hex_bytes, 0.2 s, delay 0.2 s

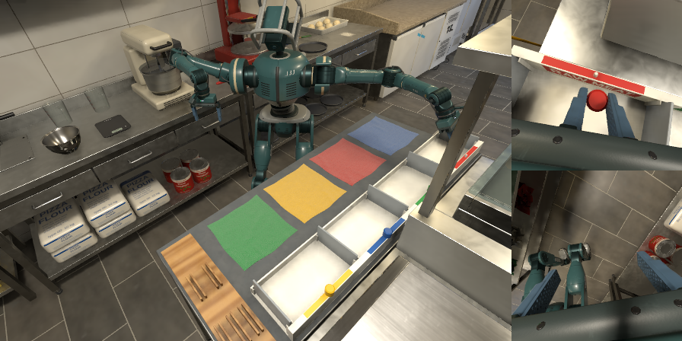R -295 692 1210, 0 100 0, -98 0 19, 110. L 774 760 969, 40 82 -41, -72 0 -70, 27. Base. Camera 876, -6 65 75, 100 9 0

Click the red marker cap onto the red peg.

8008008008008008000008227FF880800800800FF8800800800
